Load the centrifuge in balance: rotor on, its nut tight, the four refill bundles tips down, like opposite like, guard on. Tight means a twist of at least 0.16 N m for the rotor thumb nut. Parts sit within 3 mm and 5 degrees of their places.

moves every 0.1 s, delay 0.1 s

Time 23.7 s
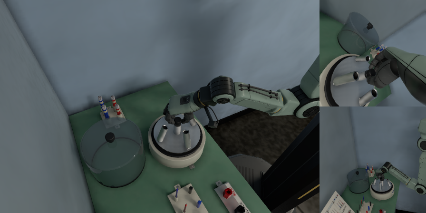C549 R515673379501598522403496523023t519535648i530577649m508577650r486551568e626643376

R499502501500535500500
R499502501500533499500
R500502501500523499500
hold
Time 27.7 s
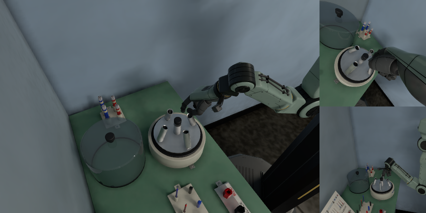C549 R536663375509599490430514571000t542595613i537632645m507547583r487544576e629643376

R500509500t500499500
R499517499t500499499
R499519499t499500499
R499517498
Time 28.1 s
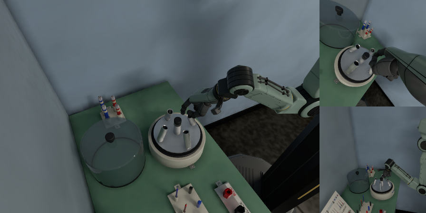C549 R536667374510599490430514570000t542593613i537632645m507548577r487545571e631643377

R499511491
R498503483
R496500481
R494500482500499500500
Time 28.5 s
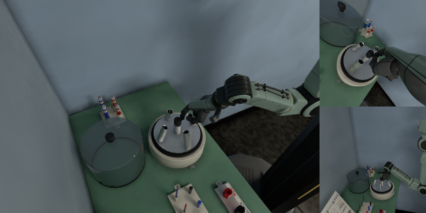C549 R536671371510599491431513571000t541593613i534633645m507548577r487545571e631643377

R489500484i504500500
R483500488i506502499
R481501496i506505498
R482500505i507506498
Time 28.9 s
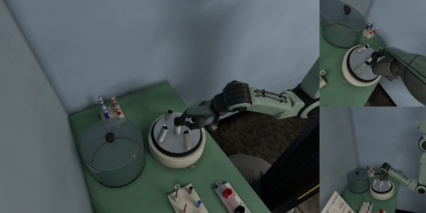C549 R533671364510599491431513571000t541593613i533625647m507548577r487545571e626643376

R487500513i506507498
R492500517i503509497
R499500517i502509497
R505499517i498508497
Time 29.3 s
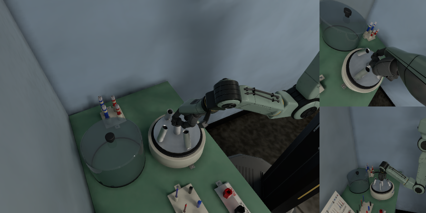C549 R526672368510599491430514570000t541593613i542629646m507548577r487545571e623643375

R510499513i496504499
R514500508i495500500
R515500502
R515500496i496495502
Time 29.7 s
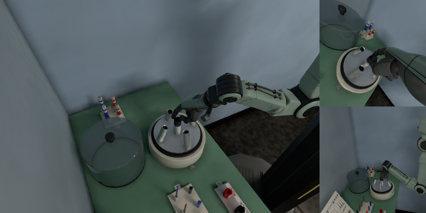C549 R530671373510599490430514570000t541593613i542641641m507548577r487545571e627643376

R512500490i496491504
R509500486i498490505
R503500484i501488505
R497501482i504489505
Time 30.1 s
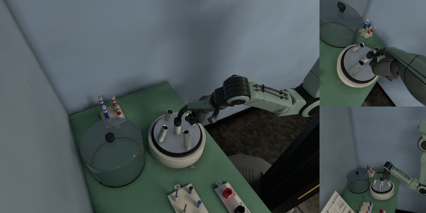C549 R535672371509599491431513572000t541593613i532641641m507548577r487545571e631643377

R490501484i506491503
R483502487i510492503
R480501495i510499500
R482500504i505501500
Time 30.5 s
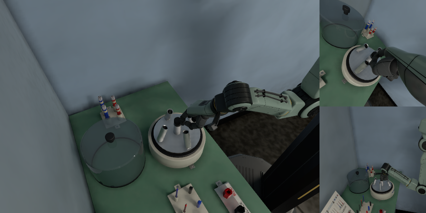C549 R533672365509599491431513572000t541593613i534624648m507548577r487545571e627643376

R488499511
R494499516i501503499
R499499517i500504499
R504500517i496507498
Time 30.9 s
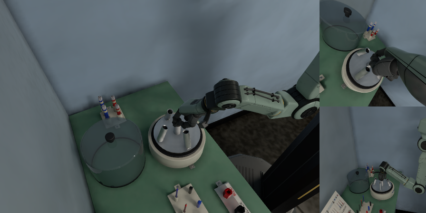C549 R527672368510599490429514569000t541593613i544622648m507548577r487545571e623643375

R510500515i493508498
R516500511i491506498
R519499504i491500500
R518499496i494497501
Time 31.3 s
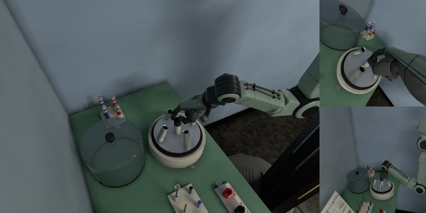C549 R529672373510599490429514569000t541593613i541638642m507548577r487545571e627643376

R513500489i497496502
R508501486
R502501484i500495502
R497500483i502490504
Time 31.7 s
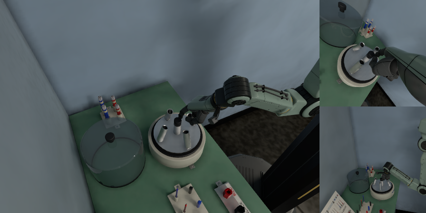C549 R535672370509599491431513571000t541593613i531640642m507548577r487545571e631643377

R490500485i505492504
R484500488i508493503
R480501493i511497502
R480501502i509502499
